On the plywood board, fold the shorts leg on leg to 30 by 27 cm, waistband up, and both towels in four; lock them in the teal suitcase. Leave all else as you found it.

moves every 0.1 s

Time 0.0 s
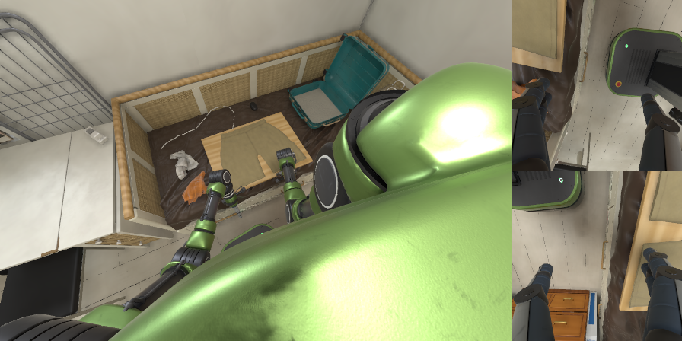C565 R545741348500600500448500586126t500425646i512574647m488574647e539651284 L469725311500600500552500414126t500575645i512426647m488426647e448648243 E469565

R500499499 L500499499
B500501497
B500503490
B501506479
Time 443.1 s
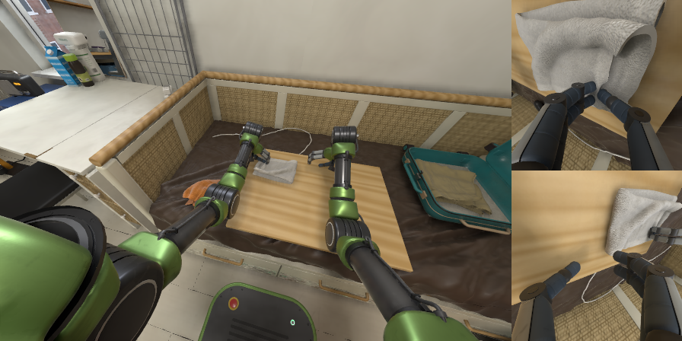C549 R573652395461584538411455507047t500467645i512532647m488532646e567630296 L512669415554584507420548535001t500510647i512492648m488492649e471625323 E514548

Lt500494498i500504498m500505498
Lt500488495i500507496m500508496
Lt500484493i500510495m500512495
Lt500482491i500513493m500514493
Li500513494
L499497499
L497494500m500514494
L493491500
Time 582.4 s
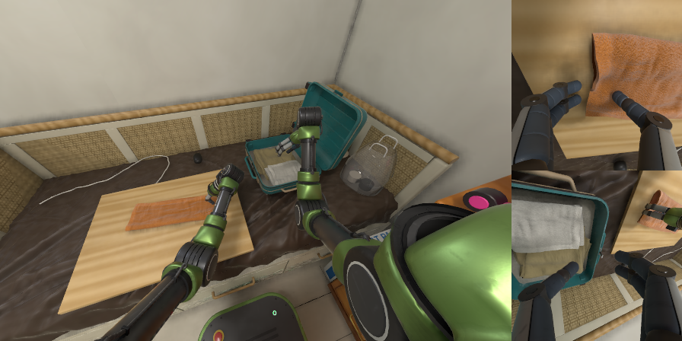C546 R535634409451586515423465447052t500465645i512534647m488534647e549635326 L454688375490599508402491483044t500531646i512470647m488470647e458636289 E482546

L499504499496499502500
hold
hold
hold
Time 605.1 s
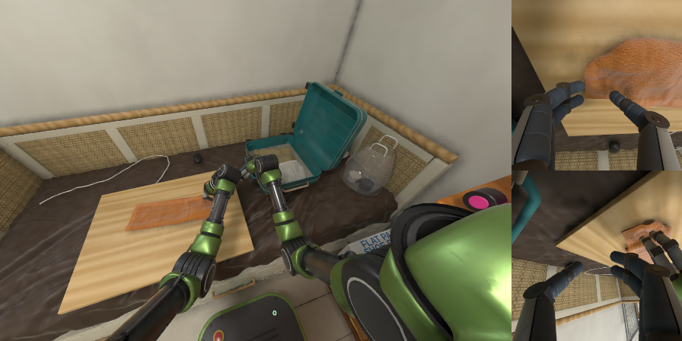C546 R481663402435574517472497404038t500472645i512527647m488527647e537653299 L452680374492597521402496482036t500527645i512474647m488474647e457642283 E482546

R500499499500503500500 L483470498506503492500
R500499499500504500500 L479473498506502491500
R500499499499505499500 L476478498506502492500
R499499498497507498500 L471484498504501493500
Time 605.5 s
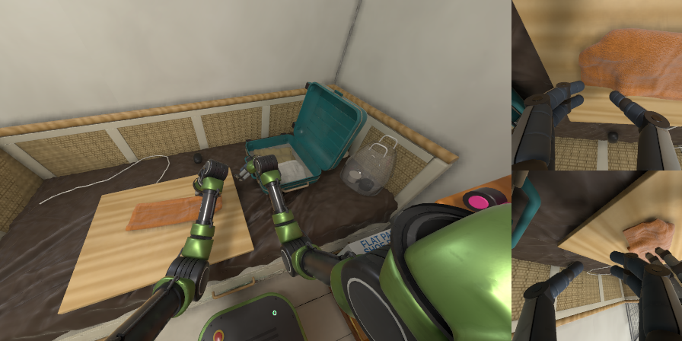C545 R479658401436575519468497405038t500472645i512527647m488527647e535648298 L443667374502596527401506484036t500527645i512474647m488474647e450639280 E482546

R497500498495509497500 L467488497502502495500
R495500497494510497500 L462489497501501495500
R493502495493511496500 L456490496501501496500
R491503494493511496500 L451491495501501496500
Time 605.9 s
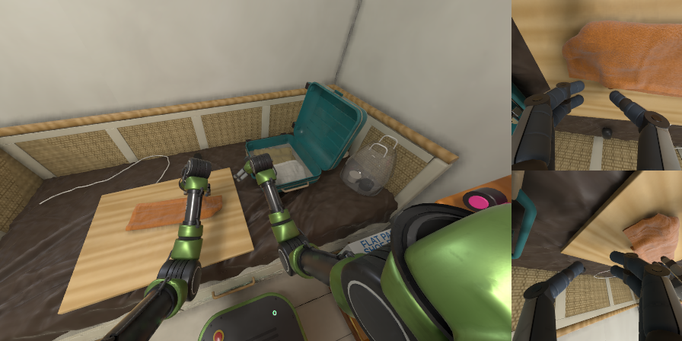C545 R478659401441578520458492410038t500472645i512527647m488527647e533647299 L431663373507596529402512485036t500527645i512474647m488474647e444640279 E482546

R490503493492512496500 L447492494501501496500
R488504492492512496500 L443493494501502495500
R487505492492513495500 L441493494501502495500
R486506491492513495500 L439494494501502495500
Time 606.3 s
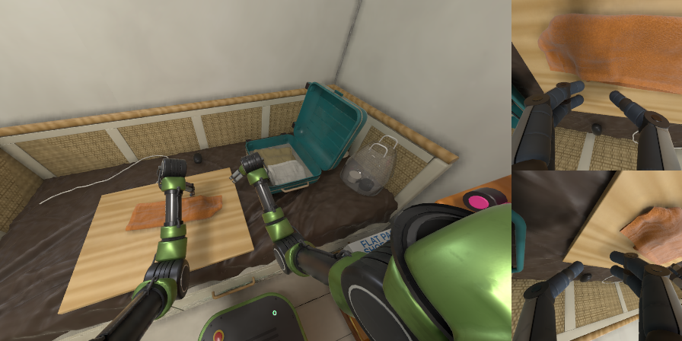C545 R475661399446582521447487416038t500472645i512527647m488527647e529646300 L416661372512595529402517487036t500527645i512474647m488474647e436640279 E482546

R485506491492513495500 L438495494501501496500
R486507490491513495500 L438497493501501496500
R486507490491513496500 L440497494501501496500
R486507491491514497500 L442499494500501496500
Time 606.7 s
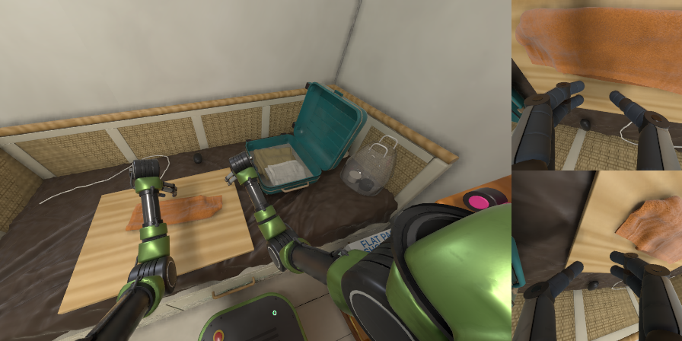C545 R470663395455587520433482428038t500472645i512527647m488527647e524644302 L394660370518594530403522489036t500527645i512474647m488474647e427639279 E482546

R487508491492514498500 L444501495499500498500
R487508491492514498500 L446504496498500499500
R487508491492514499500 L449507496497500500500
R487509491492514499500 L450509496497500500500
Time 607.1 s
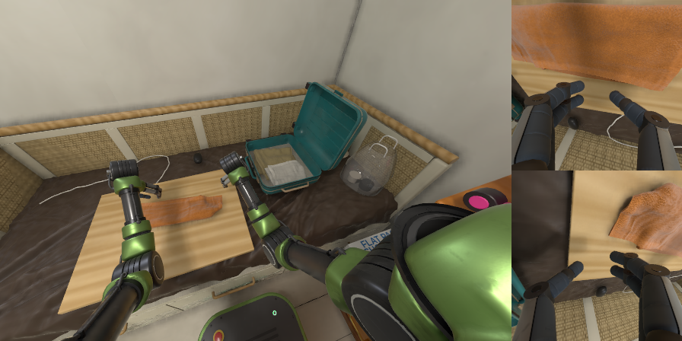C545 R465666393459589519423477441038t500472645i512527647m488527647e520642303 L377662369520594527404524489036t500527645i512474647m488474647e418635281 E482546

R487509491492514499500 L452512496497500500500
R487510491492513499500 L454513496498500500500
R487510491492512500500 L456515496498500500500
R488509491493512500500 L459515497498500500500
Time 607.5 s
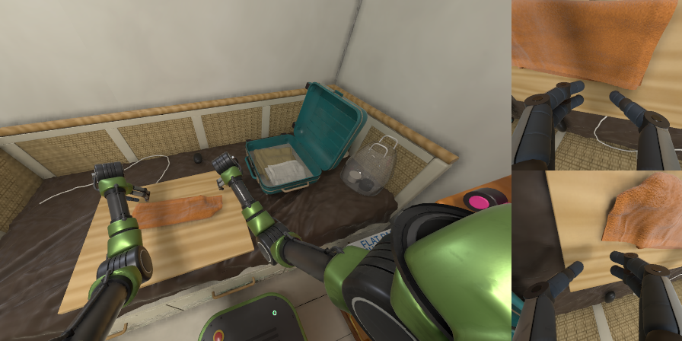C545 R461670390463591516415473455038t500472645i512527647m488527647e516639305 L362667367521595525404524488036t500527645i512474647m488474647e410630283 E482546

R489509491493511500500 L461516497497499500500
R490509492494510500500 L464515497
R490508493494510500500 L467515497498500500500
R491508493495509500500 L470514497498500500500
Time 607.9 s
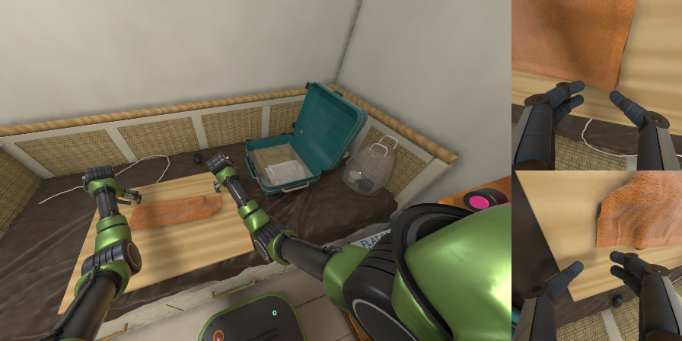C545 R458673388464592515411471466038t500472645i512527647m488527647e513637306 L351671367521595522404525487036t500527645i512474647m488474647e404625285 E482546

R492507493495508499500 L474513498
L482508498
L491504499
hold
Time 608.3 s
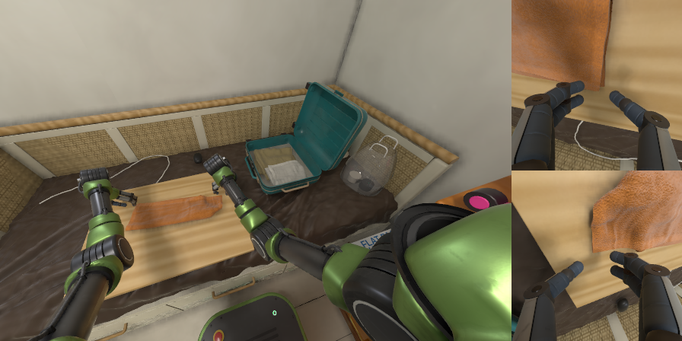C545 R456674386466593513408470474038t500472645i512527647m488527647e511635307 L344675366522595521404525487036t500527645i512474647m488474647e400620286 E482546

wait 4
R501500500
hold
hold
R501499500
hold
hold
R499501498500501499500 L503500500499500502500
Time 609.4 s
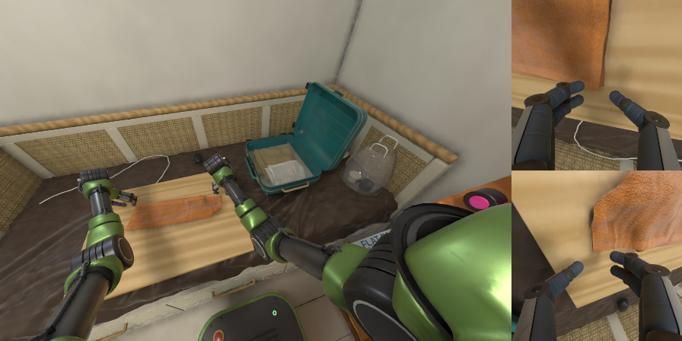C545 R456675386466593513408470474038t500472645i512527647m488527647e511635307 L344675366521595521404524487036t500527645i512474647m488474647e400620286 E482546

R496503497500502497500 L506502502498500503500
R493506495500502496500 L509504503497499505500
R492508495501503494500 L510506504497499506500
R492510494501503493500 L510508505497499507500
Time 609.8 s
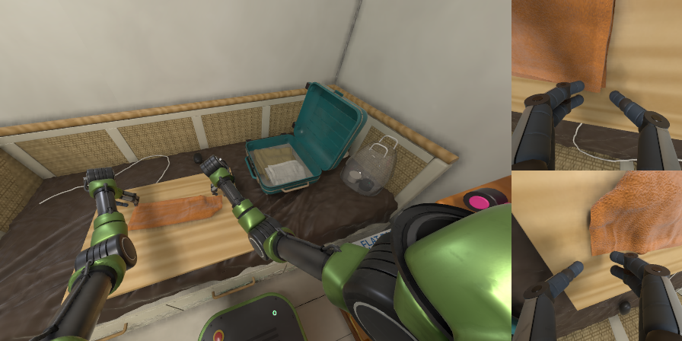C545 R454676385470594514407474476038t500472645i512527647m488527647e509634307 L346677367517597518403520486036t500527645i512474647m488474647e402621287 E482546

R491512494501504492500 L510508505496499507500
R492513494500504492500 L509509504496499507500
R493514495500503492500 L509510504496499507500
R495513496500502493500 L507511502496499507500
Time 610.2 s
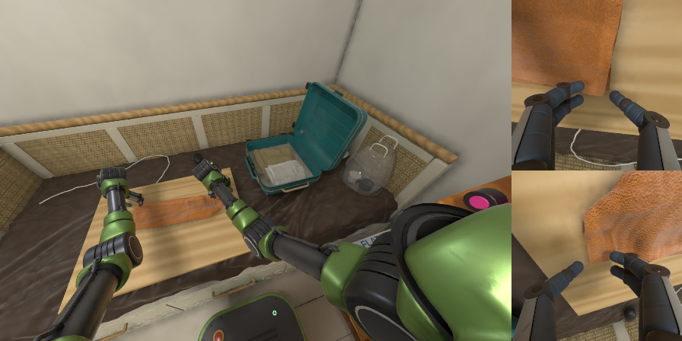C545 R452681384479597515404483479038t500472645i512527647m488527647e504631307 L348680369510598514402512484036t500527645i512474647m488474647e405621289 E482546

R496513496500502493500 L507511502496500506500
R497511497500501494500 L505510501496500506500
R498510497500501495500 L504508501497500505500
L503506500
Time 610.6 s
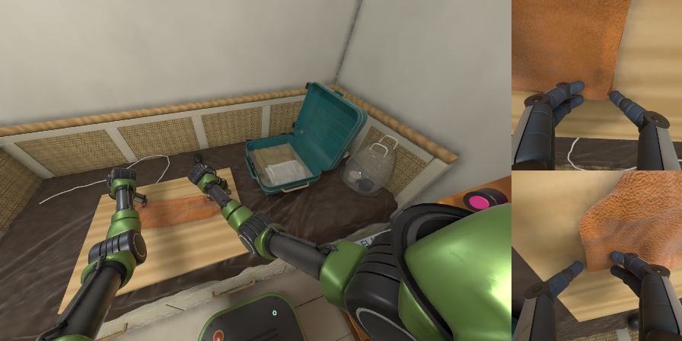C545 R451685383486598515402489481038t500472645i512527647m488527647e501628308 L350683369504599511402506483036t500527645i512474647m488474647e407620291 E482546

L502502500
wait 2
R501501499 L501500499
R501502499
L501500499
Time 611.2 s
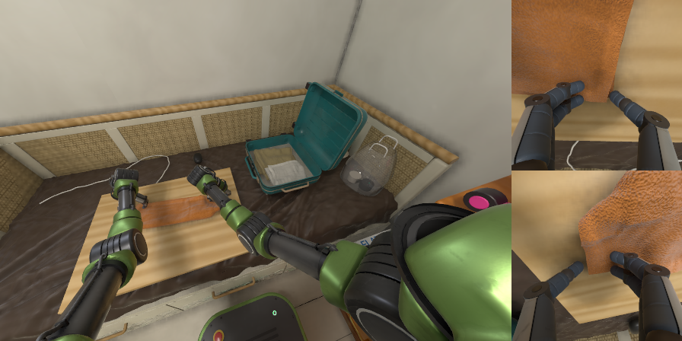C545 R450686383488598516402491481038t500472645i512527647m488527647e500628308 L350685370502600510401503483036t500527645i512474646m488474647e407620291 E482546

hold
hold
Rt500504500i500495500m500495500 Lt500496500i500505500m500505500
hold
Ri500495500m500495500 Lt500496500m500505500
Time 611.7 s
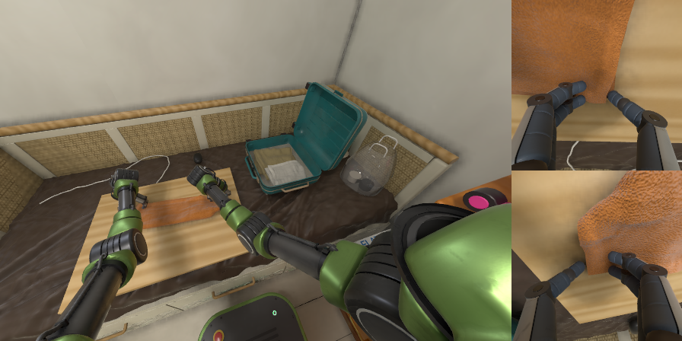C545 R450686383488598516402491481032t500475645i512524647m488523647e500628309 L350685370502600510401503483030t500524645i512477647m488477647e407620291 E482546

Rt500504500i500495500m500495500 Lt500496500i500505500m500505500
Rt500504500i500495500m500495500 Lt500496500i500505500m500505500
Rt500504500i500495500m500495500 Lt500496500i500505500m500505500
R501502500t500504500i500494500m500495500 Lt500496500i500506500m500506500
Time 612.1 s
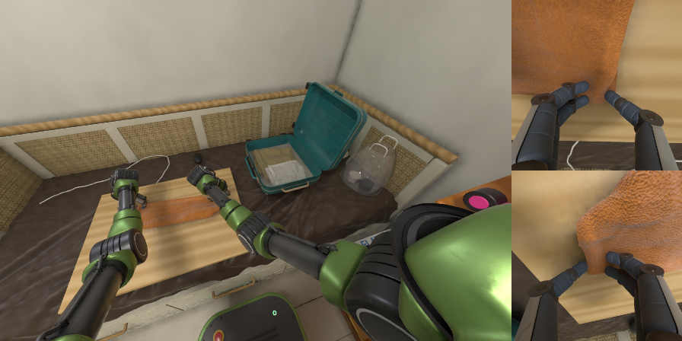C545 R450686383488598516402491481024t500479645i512521647m488518647e500628309 L350685370502600510401504483021t500520645i512481647m488482647e407620291 E482546

Rt500504500m500495500 Lt500496501i500506500m500506500
Rt500504500i500494499m500495500 Lt500496501i500506500m500506500
Rt500504500i500499499m500495500 Lt500495500i500507499m500506500
Rt500504500m500495500 Lt500494500i500508499m500506500
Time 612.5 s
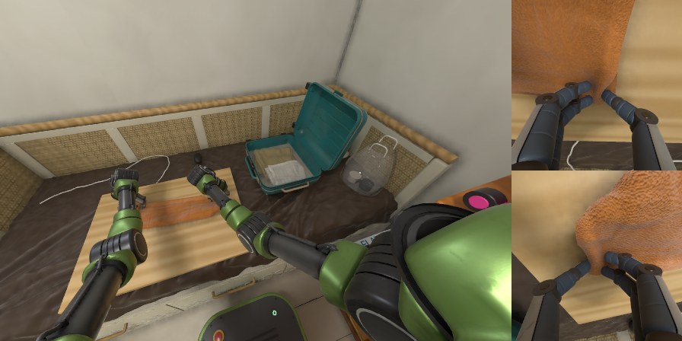C545 R450686383487598515402490481016t500483645i512520647m488512647e500628309 L350685370502600510401504483011t500515646i512484648m488489647e407620292 E482546

Rt500504500m500495500 Lt500494500i500508499m500506500
Rt500504500i500500501m500495500 Lt500494500i500508499m500506500
Rt500504500m500495500 Lt500494500i500508499m500507500
Rt500504500m500494500 Lt500493499i500503498m500507499
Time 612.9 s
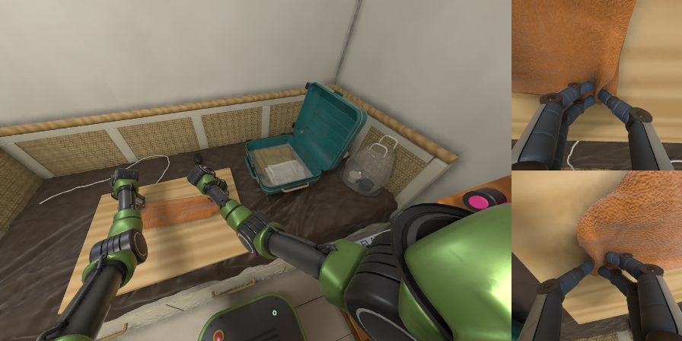C545 R450686383487598516402490481010t500488645i512521647m488508647e500628309 L350685370502600510401504483003t500510647i512487648m488493648e407620292 E482546

Rt500504500m500494499 Lt500493499m500508498
Rt500505500m500493499 Lt500492497i500509497m500508497
Rt500505500m500493499 Lt500482490i500517493m500517491
Rt500506500i500501500m500497499 Lt500473482i500525489m500525486
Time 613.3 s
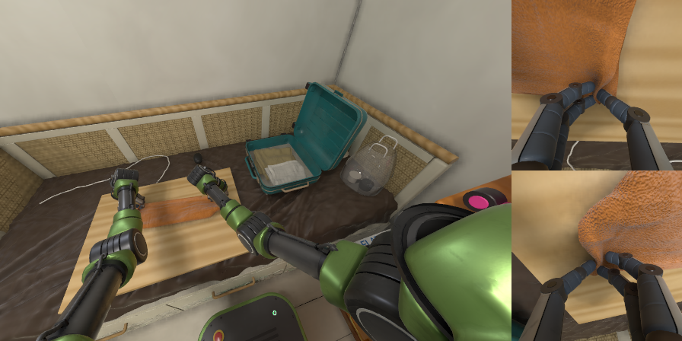C545 R450686383487598516402490481007t500490646i512520647m488507648e500628309 L350685370502600510401504483000t500508647i512489647m488493649e407620292 E482546

Rt500507499 Lt500471480i500526487m500528484
Rt500507497i500494499m500490496 Lm500527485
Rt500517490i500485495m500481491 Lt500473482
Rt500525483i500477491m500473486
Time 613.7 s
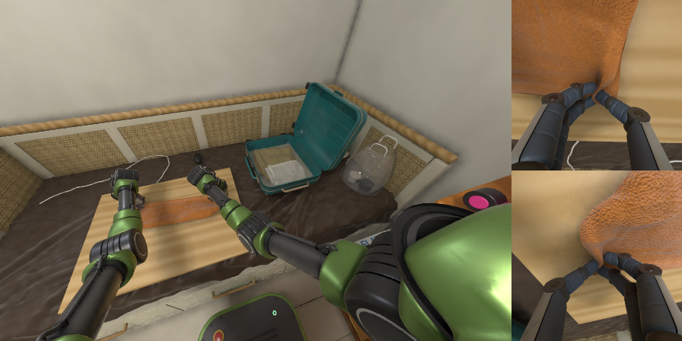C545 R450686383487598516402490481000t500496644i512515645m488508649e500628309 L350685370502600510401504483000t500505645i512491647m488494648e407620292 E482546

Rt500526482i500477490m500471484
R502501499t500522485i500483493
Rt500520487i500484493
hold
hold
hold
hold
hold
hold
hold
R503502499
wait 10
R502493498501499501500 L501492498501500499500
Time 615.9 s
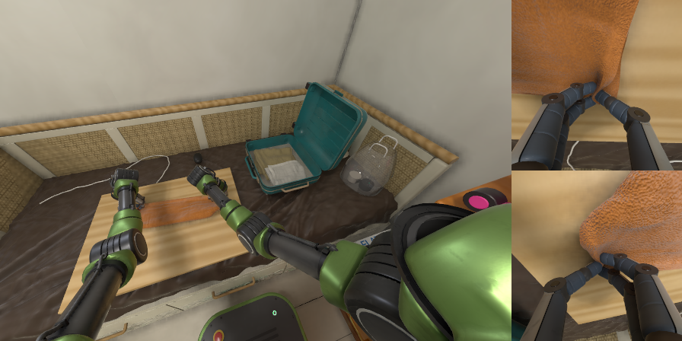C545 R450686383487598516402490481000t500499642i512512644m488507648e500628309 L350685370502600510402504483000t500505645i512491647m488494648e407620291 E482546

R503485497503497503500 L502484496503501498500
R503476497504495505500 L504476495505502496500
R503470497506494506500 L506471494506503495500
R504465498506494507500 L507467495507504494500
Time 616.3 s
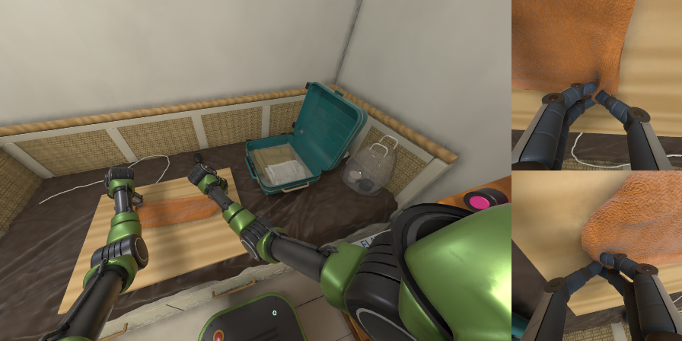C546 R452681379483597519403487477000t500499642i512512644m488506648e504633302 L352680366506599514401508486000t500505645i512492646m488494648e408625285 E482546

R505463498507494508500 L508464495507504494500
R505460500507493509500 L509461496508504494500
R506458500507493509500 L510458496508504493500
R507456502508492509500 L510456497509504493500
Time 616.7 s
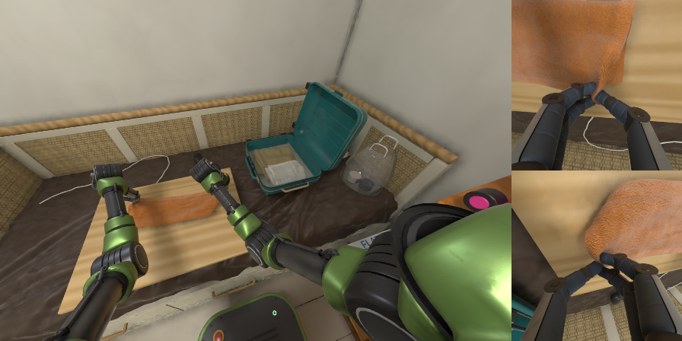C546 R452671379474593524406481470000t500499642i512512644m488506648e508637299 L354670365512597520402514490000t500505645i512492646m488494648e408628282 E482546

R508453503508492509500 L511454498509505493500
R510450505508490508500 L512449499509506494500
R512445507508489507500 L514445500509507495500
R515440511508489507500 L516440502510507496500
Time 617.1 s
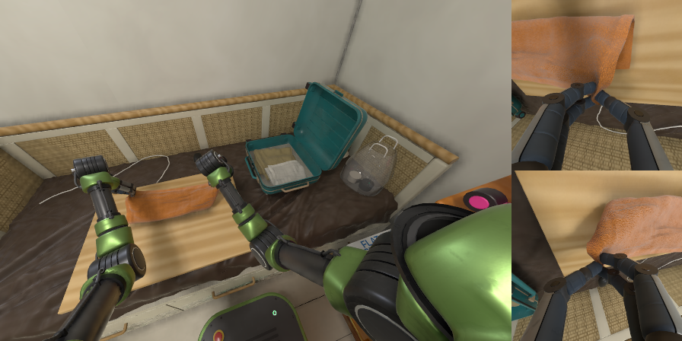C545 R453655383462588528412476459000t500499642i512512644m488506648e511638302 L357654367520594529403522496000t500505645i512492646m488494648e406628283 E482546

R517437513508488506500 L519437504510508497500
R519437516509488506500 L521436507510508497500
R520439517509488505500 L522438508510508497500
R520446517509488505500 L520445509510508497500
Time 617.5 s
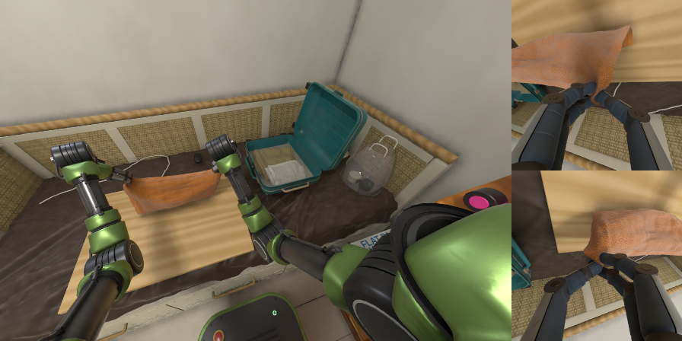C545 R459633389452582531421475444000t500499642i512512644m488505648e513636307 L363632370527588538404526509000t500505645i512492646m488494648e405625285 E482546

R518452517508488505500 L518453510509507497500
R516461516506490504500 L516461511507506498500
R513467517504492503500 L513467512505505499500
R511473517502493502500 L511472512504504499500
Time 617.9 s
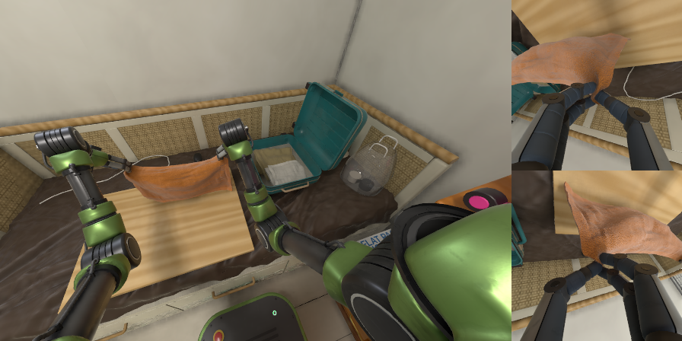C545 R464619394444577531430476433000t500499642i512512644m488505648e515633313 L369619373532584543405527518000t500505645i512492646m488494648e403620289 E482546

R509476517501494501500 L509475513503503499500
R508479517501495501500 L508479513503503499500t500474483
R506482517501495501500 L507482514503503500500
R506486517501495501500 L506486514503503500500
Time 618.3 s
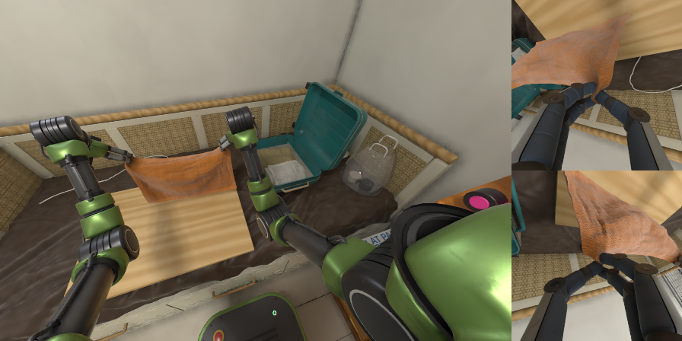C545 R466612400442576528434476429000t500499642i512512644m488505648e515628319 L371612378534583545406527522000t500505645i512492646m488494648e403616292 E482546

R504489516501495501500 L505488514503502500500
R504492515501496501500 L504492514502502500500
R503494514502496501500 L503494512502502500500
L502496508
